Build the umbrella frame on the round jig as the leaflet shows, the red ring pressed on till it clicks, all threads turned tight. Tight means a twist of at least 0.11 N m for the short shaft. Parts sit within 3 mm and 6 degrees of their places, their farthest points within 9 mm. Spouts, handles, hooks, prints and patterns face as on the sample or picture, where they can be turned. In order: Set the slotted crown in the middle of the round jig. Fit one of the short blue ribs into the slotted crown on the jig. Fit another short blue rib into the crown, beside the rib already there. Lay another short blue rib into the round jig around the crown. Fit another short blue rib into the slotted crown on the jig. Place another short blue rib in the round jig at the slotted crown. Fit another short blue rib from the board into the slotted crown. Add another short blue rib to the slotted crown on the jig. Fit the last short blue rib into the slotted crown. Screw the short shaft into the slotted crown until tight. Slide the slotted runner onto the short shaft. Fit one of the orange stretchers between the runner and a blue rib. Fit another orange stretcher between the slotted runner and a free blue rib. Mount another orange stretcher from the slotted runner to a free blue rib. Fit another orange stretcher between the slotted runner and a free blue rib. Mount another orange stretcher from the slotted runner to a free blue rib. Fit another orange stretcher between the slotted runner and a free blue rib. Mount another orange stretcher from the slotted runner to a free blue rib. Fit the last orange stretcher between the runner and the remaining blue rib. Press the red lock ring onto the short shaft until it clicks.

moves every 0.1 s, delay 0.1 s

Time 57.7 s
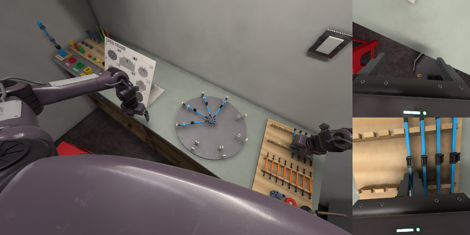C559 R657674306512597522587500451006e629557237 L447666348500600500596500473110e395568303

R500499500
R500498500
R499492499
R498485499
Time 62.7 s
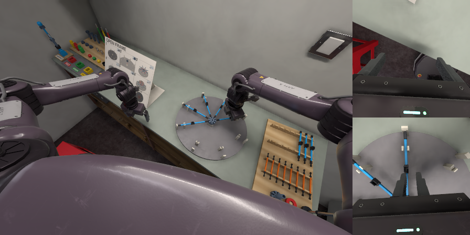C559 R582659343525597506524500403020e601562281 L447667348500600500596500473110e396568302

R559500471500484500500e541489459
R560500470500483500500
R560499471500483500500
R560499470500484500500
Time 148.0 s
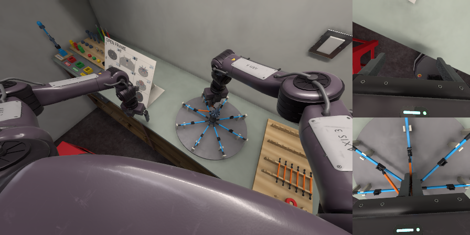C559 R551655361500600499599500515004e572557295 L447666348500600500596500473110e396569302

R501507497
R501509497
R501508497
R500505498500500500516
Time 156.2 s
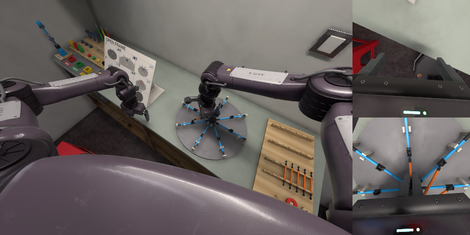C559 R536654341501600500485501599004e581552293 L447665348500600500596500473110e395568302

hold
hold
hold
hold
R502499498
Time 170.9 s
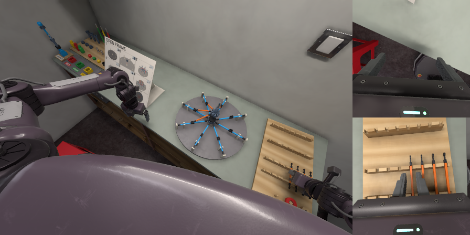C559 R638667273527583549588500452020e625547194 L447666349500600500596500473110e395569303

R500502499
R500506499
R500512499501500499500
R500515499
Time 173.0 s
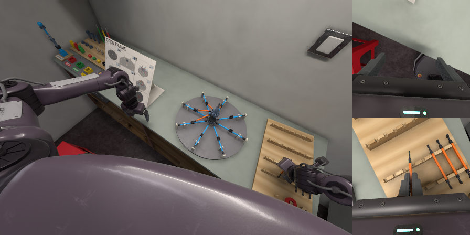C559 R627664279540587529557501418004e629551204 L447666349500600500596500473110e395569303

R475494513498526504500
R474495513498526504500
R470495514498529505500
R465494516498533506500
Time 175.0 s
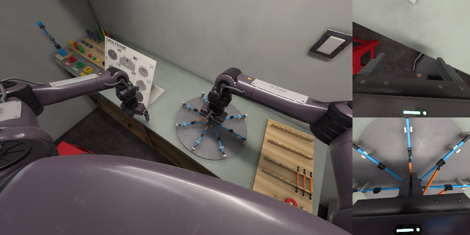C559 R543654329500600499419500559004e597566283 L447666348500600500596500473110e396569302

R500501500e497505500
R500500499500500500500
hold
hold
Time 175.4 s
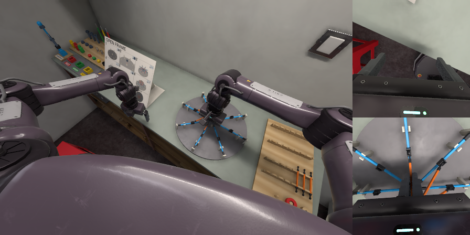C559 R543655330500600500420501560004e596571282 L447666348500600500596500473110e396569302

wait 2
R501499498
R502499498
R502499498
hold
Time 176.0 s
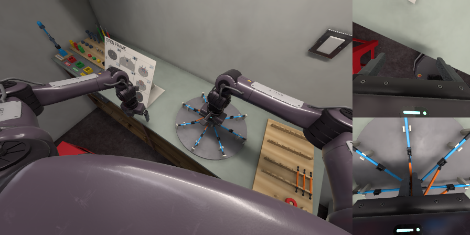C559 R543655329500600500420501560004e596571282 L447666348500600500596500473110e396569302

hold
R501501499
R501503499e499497502
R501507499e499496502
R501510500e497499502
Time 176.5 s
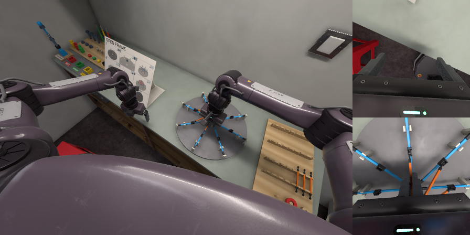C559 R543655329500600500420501560004e596570282 L447666348500600500596500473110e396569302

R501509499e497501501
R501505498501500500516
R500502499
hold
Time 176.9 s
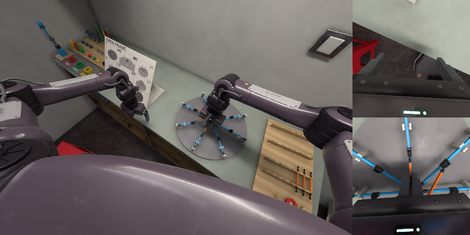C559 R543659330500600500420500560004e596570282 L447666348500600500596500473110e396569302

hold
hold
hold
R501498498
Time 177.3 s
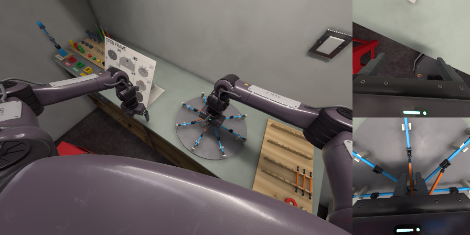C559 R543660330500600500420500560020e595571282 L447666348500600500596500473110e396569302

R501492498
R502485498500499501500
R507478495499493501500e508482501
R515474490497485501500e513469500
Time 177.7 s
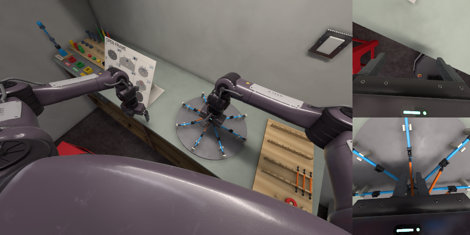C559 R543656329500600500419500559020e597569282 L447666348500600500596500473110e396569302

R528483480495473502500e519462495
R540497471493461503500e523463488
R550504465491454502500e519463488
R555505463491451500500e515470487
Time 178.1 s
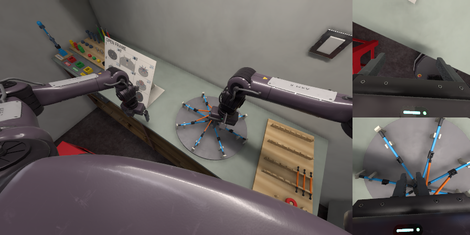C559 R555650322499600493403500523020e606554279 L447666348500600500596500473110e396569302

R557506463491451498500e514482486
R557506463491451497500e511487487
R558506464492450495500e513492484
R559506465493450493500 Le503498503
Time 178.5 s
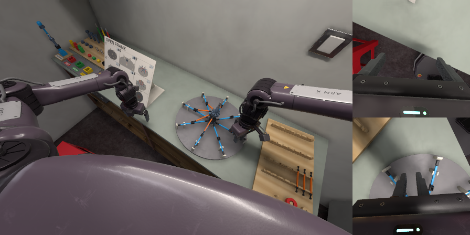C559 R579652306510598482413500451020e612543272 L447666348500600500596500473110e395569302

R559506465494450492500e519494474
R557506468496451492500e525504462
R550506472498457492500e527512453
R542504476499462493500e524510448
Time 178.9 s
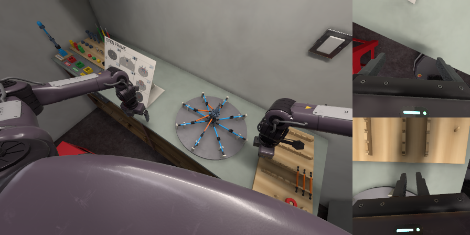C559 R604655291532594490470500405020e622542258 L447666348500600500596500473110e395568303

R538503479500466493500e520509439
R532502483501471494500e516510435
R526502486501476496500e508510435
R523503488501478496500e501514432
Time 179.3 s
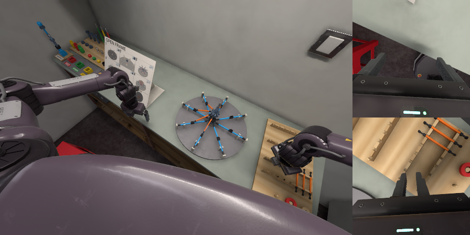C559 R621658282542590509520500402020e630547232 L447666348500600500596500473110e395568303

R522503487502478496500
R523502486502477496500
R523503487503476496500e484502441
R524503486503475497500e485491460
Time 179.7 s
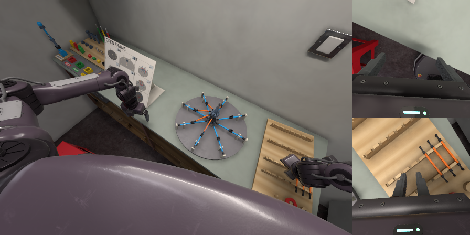C559 R631659277541588524551500414020e627552201 L447666348500600500596500473110e395568303

R524503487503475496500e488487474
R522508489504476496500e494489488
R520517490504477497500e501490504
R513517491503483498500e505495511
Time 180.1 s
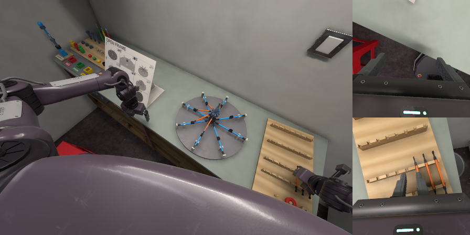C559 R642662271534584542578500438020e622548188 L447666349500600500596500473110e396569304

R505510496502491499500e505499511
hold
hold
hold
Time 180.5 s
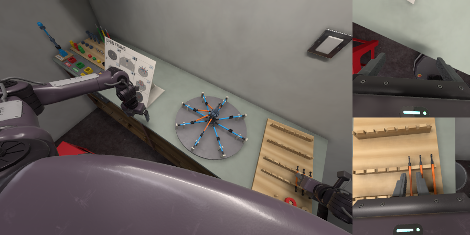C559 R645667269527582549588500452020e624547191 L447666349500600500596500473110e395569304

hold
R500500499
hold
R499500500
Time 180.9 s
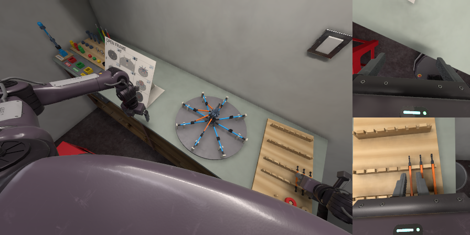C559 R645667269528582549587500451020e624547191 L447666349500600500596500473110e395569304

R499502500
R499506500
R499512499
R499515500
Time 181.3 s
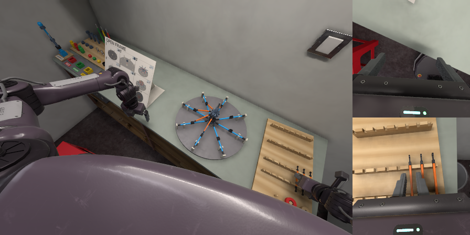C559 R645669269528583549587500451020e625547193 L447666349500600500596500473110e396569304

R499512500500500501500
R499506499500500501480
R499501498500500500500
hold
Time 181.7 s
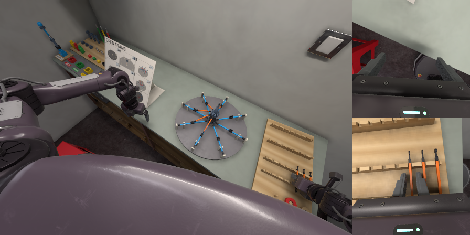C559 R645674269527583549587501451020e626549198 L447666349500600500596500473110e395569303

hold
hold
hold
R500498500
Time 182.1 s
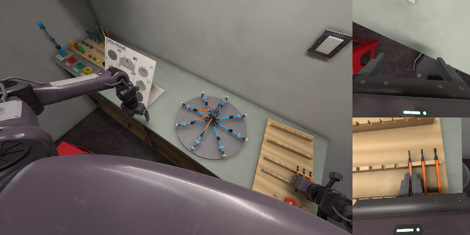C559 R645674269527583549587500451004e627549198 L447666349500600500596500473110e395569304

R499492500
R498485501e497492493 Le501501501
R494480506499502500500
R487479511497505502500
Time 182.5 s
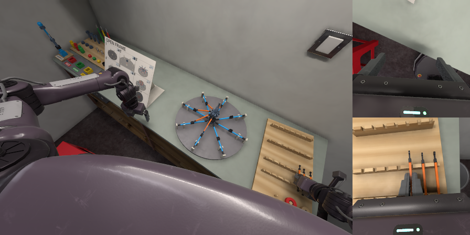C559 R644669270527583549587500451004e626547196 L447666349500600500596500473110e395568304

R476483525495510504500
R466489534493513505500
R459491542492514506500
R456490545492515506500
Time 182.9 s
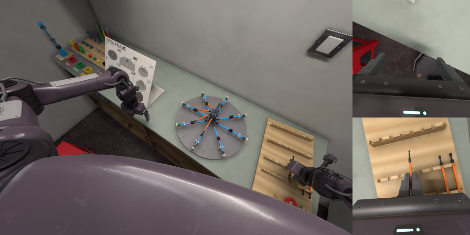C559 R633663282528588538578501438004e627548199 L447666349500600500596500473110e395569304

R455488546492516506500
R454488546492516507500e502516581
R453488546493516508500
R453488546493516508500
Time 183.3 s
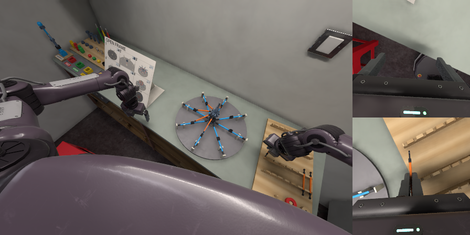C559 R613658302526594521562501421004e630557226 L447666348500600500596500473110e395568303

R453489546494516509500
R453489546495516509500e471505566
R452489545495516509500e466491564
R453488546496516509500e462486558
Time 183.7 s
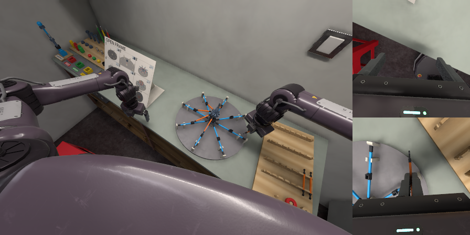C559 R593654323516598507541500409004e622560257 L447666348500600500596500473110e395568303

R455489545497515509500e460495548
R459494540498514509500e461497539
R469504530499511508500e467501529
R481511520500507505500e475508518
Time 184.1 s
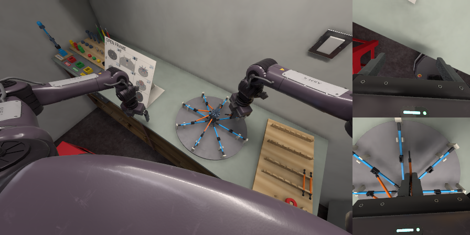C559 R575651342504600500520500402004e606556278 L447666348500600500596500473110e396568302

R491511508500504503500e485509510
R498506502
hold
hold
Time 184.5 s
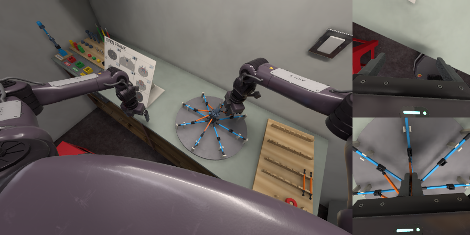C559 R571654346500600500514500401004e599558283 L447666348500600500596500473110e395568302

R500499498
hold
hold
R500501498
R499504498
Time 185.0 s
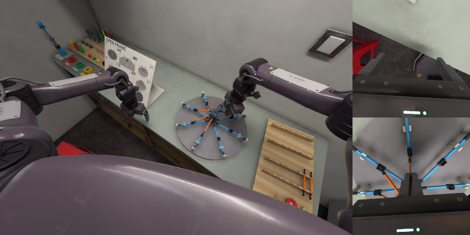C559 R571654346500600500514500401004e599558283 L447666348500600500596500473110e395568302

R499508498
R499509498
R500507499
R501505499500500501516
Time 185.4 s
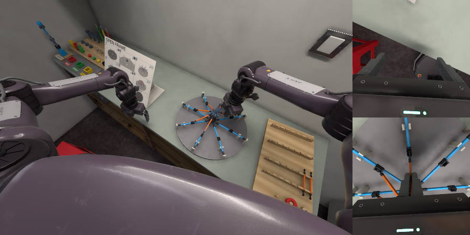C559 R570658346500600500514500401004e598560283 L447666348500600500596500473110e395568302

hold
hold
R500500498
hold
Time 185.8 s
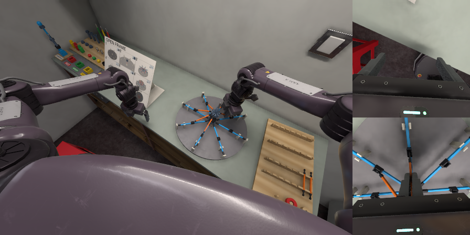C559 R570659346499600500515500401008e598561283 L447666348500600500596500473110e395568303

hold
R501497499
R501491498
R502486497501499499500
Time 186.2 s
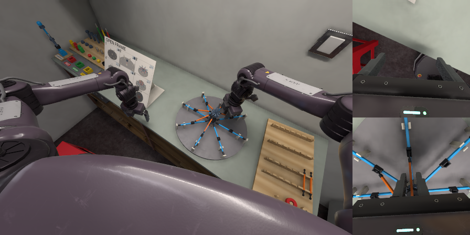C559 R570659346499600500514500401020e598561283 L447666348500600500596500473110e395568302

R507482492501497498500
R514483485500495497500
R526492474501492495500
R537501463502488493500
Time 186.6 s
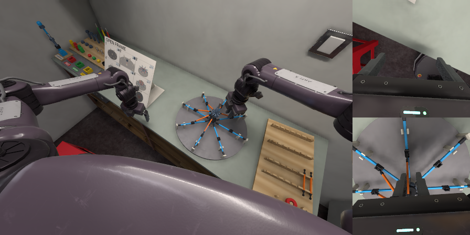C559 R573652343502600501519500402020e603557280 L447666348500600500596500473110e396568302

R545504456503486492500
R548505453503486491500e534490460
R548506452503486491500
R547505452504485491500
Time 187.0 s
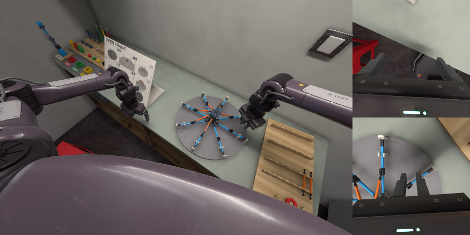C559 R591653325514599506538500407020e618553265 L447666348500600500596500473110e395568303

R548505452505485491500
R548505453505486492500
R548505453506486492500
R547505453506485492500
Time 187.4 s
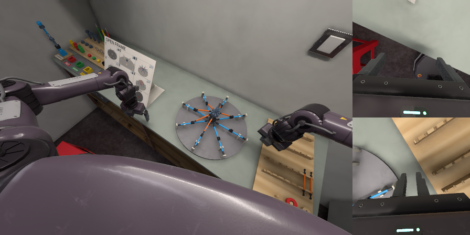C559 R612655305524596517557500418020e630552238 L447666348500600500596500473110e395568303

R547505452506485493500
R546504453507485493500
R546504453508485494500
R544505456508485494500
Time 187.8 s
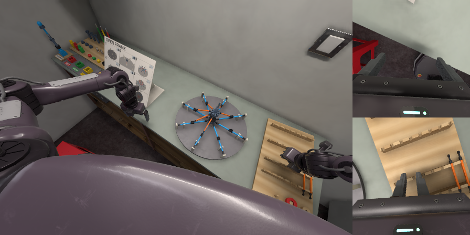C559 R632658285529590532574500433020e628551201 L447665348500600500596500473110e395568303

R538510462507486494500
R530514471506489495500e496489493
R519515483505493497500e505493510
R509513492503496498500e507498514
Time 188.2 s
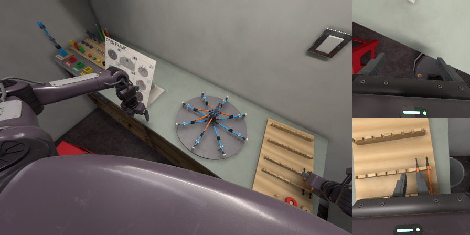C559 R649663268528584546586500449020e622546187 L447666349500600500596500473110e396568304

R502507497
R499501498500500500500
hold
hold
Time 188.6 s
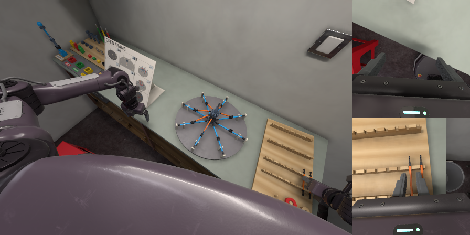C559 R651667266527583549588500452020e623546190 L447666349500600500596500473110e395569303

hold
hold
R498500501
hold
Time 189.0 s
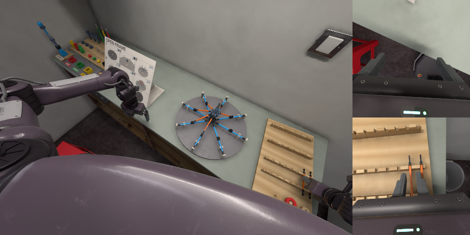C559 R651667266527583549588500452020e623546190 L447666349500600500596500473110e395569304

hold
hold
R499502499
R499506499
R499512499e506503515
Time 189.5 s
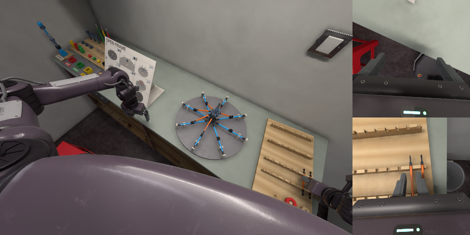C559 R651667266527583549588500452020e624546190 L447666349500600500596500473110e395569304

R500515500e509505519
R500511500e506505515
R499505500500500500480e503503508
Re502501505 Le501500502
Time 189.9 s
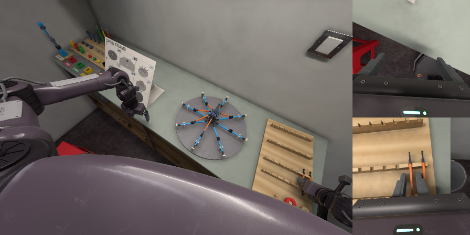C559 R651673266527583549588500452020e626549196 L447667349500600500596500473110e395569304

hold
hold
hold
hold
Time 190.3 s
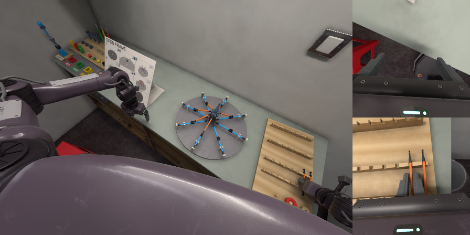C559 R651673266527583549588500452005e627548197 L447666349500600500596500473110e395568304

R499498499
R499493499
R498486500500501500500
R494480503499506500500
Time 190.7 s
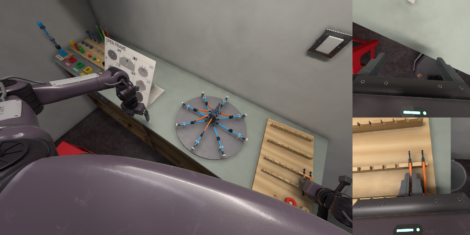C559 R651672266527583549588500452004e626547196 L447666349500600500596500473110e395568304

R487478507498512501500
R474483516496523504500
R462490522494531506500
R460492524494531505500
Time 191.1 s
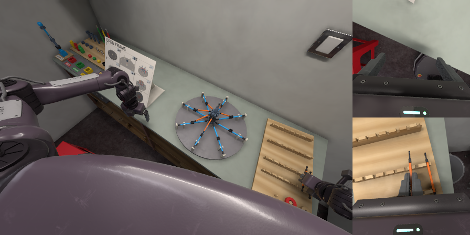C559 R645665270533585540576501435004e625545194 L447666349500600500596500473110e395568304

R463493522496528505500
R464493521497527506500
R463493521497528506500
R462492522497528506500
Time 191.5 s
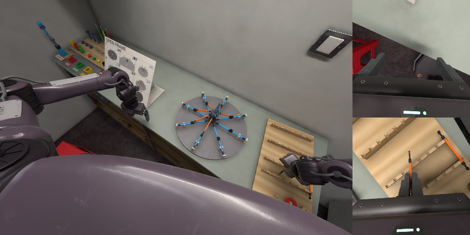C559 R628661280538590519541501409004e630553210 L447666348500600500596500473110e395568304

R459492523497530507500
R451492527498535508500e488511574
R443491531500539509500e481497577
R440489535502541509500e476487571
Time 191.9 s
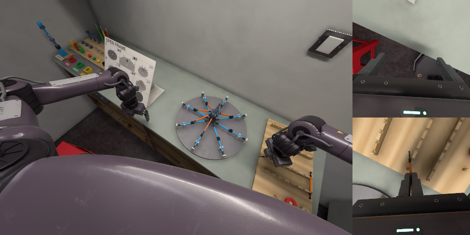C559 R610658291532595500496501400004e628560239 L447666348500600500596500473110e395568303

R440489535503542510500e473482560
R441489535504541509500e472479550
R442488536506541508500e472479541
R443489537508541507500e474488532
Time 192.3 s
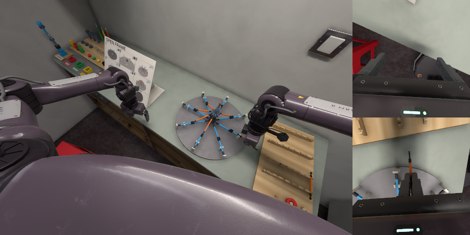C559 R584653306515598489439501421004e618552265 L447666348500600500596500473110e395568303

R446491536509540506500e477501525
R455499530508535505500e479510521
R466507523507529503500
R480511514505518502500
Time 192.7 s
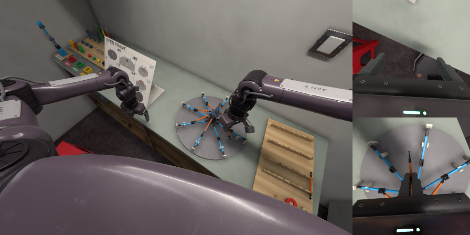C559 R562650322502600496405501468004e608551277 L447666348500600500596500473110e396568303

R492510505503508501500
R498505501501503500500
hold
hold
